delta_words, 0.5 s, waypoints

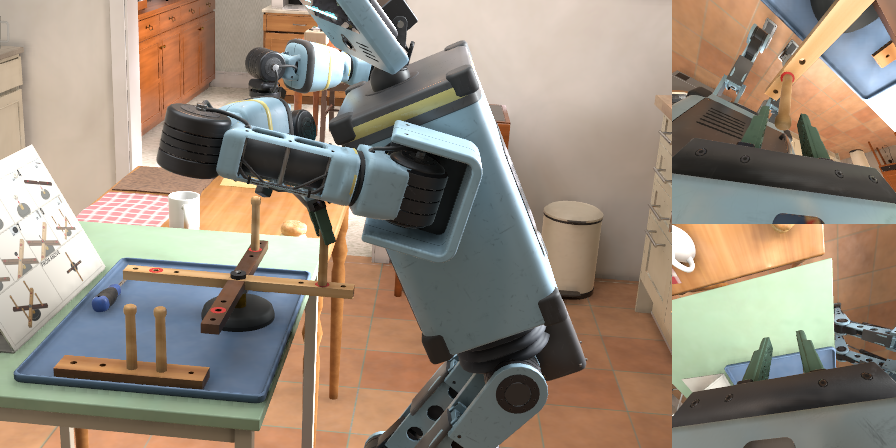R -144 543 2093, -1 100 0, 99 1 -11, 35. L 0 573 1667, 32 94 11, -32 0 95, 40. Base. Camera 759, 1 32 95, 100 -4 0

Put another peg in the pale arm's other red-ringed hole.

R right 0 L left 44 up 46 near 34 tipaway 0 B500500500
